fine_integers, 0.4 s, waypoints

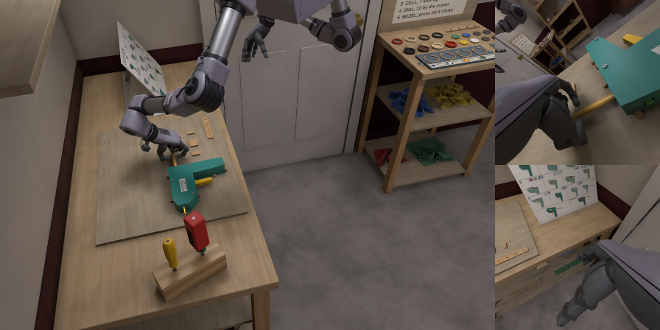R 222 -64 1049, -37 43 -82, 92 6 -39, 96, tips 15 -12 123, 26 105 124, 5 106 125, -16 106 122, -40 102 103. L 198 470 884, 5 -4 -100, 46 89 -1, 14, tips 15 -26 108, 23 -67 110, 5 -43 72, -11 -40 64, -27 -38 58. Base. Camera -706 1142 1846, 47 -57 -68, -79 -61 -4
22203,-6426,104915,-18226,-17606,-496,9600,1502,-1205,12306,2592,10543,12444,500,10634,12532,-1610,10619,12174,-3972,10203,10318,19778,47029,88424,7328,29947,-398,1382,1543,-2606,10844,2270,-6696,10981,500,-4280,7166,-1131,-3964,6405,-2706,-3756,5789,0,0,0

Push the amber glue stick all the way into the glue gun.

22202,-6425,104917,-18226,-17606,-496,9600,1499,-1201,12307,2592,10539,12445,500,10631,12533,-1610,10615,12175,-3972,10200,10320,19788,47020,88827,7327,29945,-400,1393,1576,-2540,10849,2277,-6711,10978,500,-4352,7386,-1146,-3990,6519,-2707,-3752,5931,-14,-13,0
